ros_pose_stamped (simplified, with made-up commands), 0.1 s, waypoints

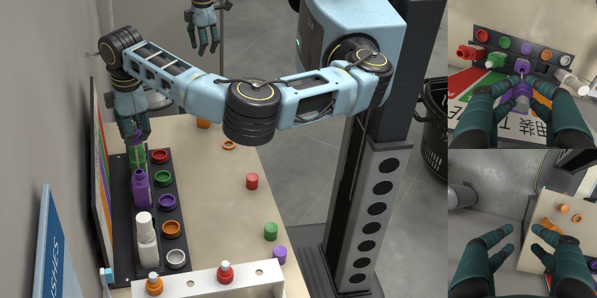R 337 -294 999, 0 0 -100, -32 95 0, 28, tips 19 -22 131, 19 22 131, -19 22 131, -19 -22 131. L 535 145 1045, 0 0 -100, -32 95 0, 5, tips 19 11 130, 19 -11 130, -19 -11 130, -19 10 130. Base. Camera 460 1059 1789, -10 -75 -66, -99 13 0
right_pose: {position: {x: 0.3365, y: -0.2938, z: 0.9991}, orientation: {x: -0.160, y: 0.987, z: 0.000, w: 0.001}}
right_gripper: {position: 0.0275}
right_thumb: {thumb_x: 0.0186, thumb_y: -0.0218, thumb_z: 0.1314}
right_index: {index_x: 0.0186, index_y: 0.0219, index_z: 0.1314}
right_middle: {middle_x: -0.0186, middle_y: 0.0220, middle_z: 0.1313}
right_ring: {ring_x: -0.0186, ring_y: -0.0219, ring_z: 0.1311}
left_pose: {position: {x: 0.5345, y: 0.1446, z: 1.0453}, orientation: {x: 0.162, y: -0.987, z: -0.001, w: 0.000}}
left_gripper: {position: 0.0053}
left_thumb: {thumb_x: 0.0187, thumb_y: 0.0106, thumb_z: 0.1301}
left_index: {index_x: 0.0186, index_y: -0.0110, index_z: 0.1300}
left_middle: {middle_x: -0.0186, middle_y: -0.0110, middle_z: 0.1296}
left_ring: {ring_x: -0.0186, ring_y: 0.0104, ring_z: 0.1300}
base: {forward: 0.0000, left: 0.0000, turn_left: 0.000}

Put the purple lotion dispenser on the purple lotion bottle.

right_pose: {position: {x: 0.3363, y: -0.2931, z: 0.9994}, orientation: {x: -0.158, y: 0.987, z: 0.001, w: 0.002}}
right_gripper: {position: 0.0267}
right_thumb: {thumb_x: 0.0186, thumb_y: -0.0212, thumb_z: 0.1304}
right_index: {index_x: 0.0186, index_y: 0.0215, index_z: 0.1316}
right_middle: {middle_x: -0.0186, middle_y: 0.0224, middle_z: 0.1313}
right_ring: {ring_x: -0.0186, ring_y: -0.0225, ring_z: 0.1315}
left_pose: {position: {x: 0.5349, y: 0.1450, z: 1.0418}, orientation: {x: 0.158, y: -0.987, z: 0.001, w: 0.000}}
left_gripper: {position: 0.0000}
left_thumb: {thumb_x: 0.0180, thumb_y: 0.0034, thumb_z: 0.1274}
left_index: {index_x: 0.0196, index_y: 0.0030, index_z: 0.1239}
left_middle: {middle_x: -0.0176, middle_y: 0.0011, middle_z: 0.1245}
left_ring: {ring_x: -0.0176, ring_y: -0.0044, ring_z: 0.1231}
base: {forward: -0.0001, left: -0.0004, turn_left: 0.000}
